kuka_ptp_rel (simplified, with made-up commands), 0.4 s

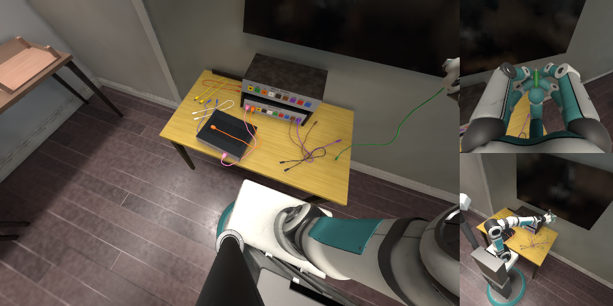R joints 25 -11 121 2 -6 139, 610 -255 1366, 88 -41 -25, -45 -49 -75, 20, tips 0 -22 147, 21 -7 147, 9 6 144, 12 -17 93, -9 -6 144. Torso joints 714. Base. Camera -3 209 1637, 39 16 -91, 37 -93 0

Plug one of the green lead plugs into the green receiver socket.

PTP_REL {A1 -1.12, A2 0.08, A3 3.28, A4 -0.80, A5 0.64, A6 0.62}
GRIP(5.2)
